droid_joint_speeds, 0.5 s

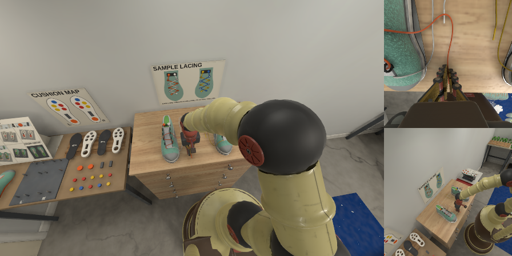R joints -19 -15 53 104 0 38 15, 412 137 977, 0 0 -100, 6 -100 0, 2. Torso joints 252. Camera 44 189 1733, 57 -10 -82, -16 -99 1

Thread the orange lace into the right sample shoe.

[-0.18, -0.05, -0.12, -0.08, -0.30, 0.17, 1.46, 1.00, 0.000]
